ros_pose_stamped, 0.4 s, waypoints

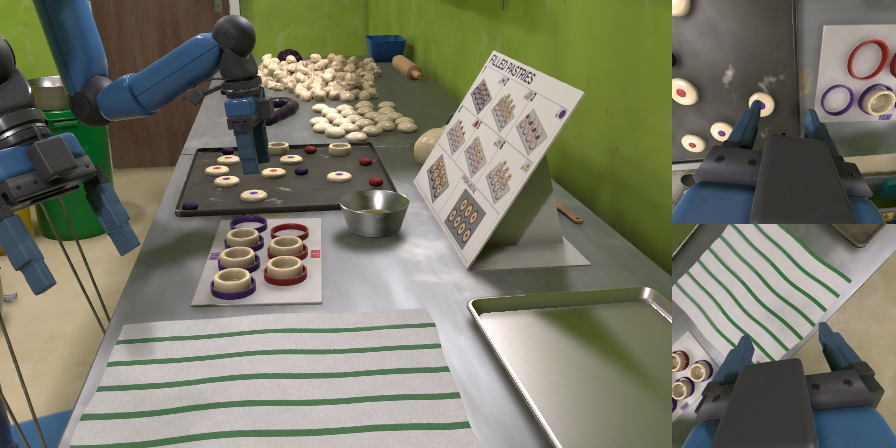R 394 -479 171, 50 -27 -82, -48 -88 0, 94. L 464 127 91, 12 -2 -99, -13 -99 1, 63. Base. Camera 681 -1099 456, -5 93 -37, 100 5 -1
right_pose: {position: {x: 0.3944, y: -0.4786, z: 0.1709}, orientation: {x: 0.925, y: -0.236, z: 0.287, w: 0.073}}
right_gripper: {position: 0.0940}
left_pose: {position: {x: 0.4643, y: 0.1267, z: 0.0911}, orientation: {x: 0.996, y: -0.063, z: 0.062, w: 0.008}}
left_gripper: {position: 0.0628}
base: {forward: 0.0000, left: 0.0000, turn_left: 0.000}

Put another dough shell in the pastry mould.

right_pose: {position: {x: 0.3945, y: -0.4785, z: 0.1709}, orientation: {x: 0.925, y: -0.236, z: 0.287, w: 0.073}}
left_pose: {position: {x: 0.4597, y: 0.2768, z: 0.0940}, orientation: {x: 0.996, y: -0.063, z: 0.061, w: 0.004}}
base: {forward: 0.0000, left: -0.0002, turn_left: 0.000}
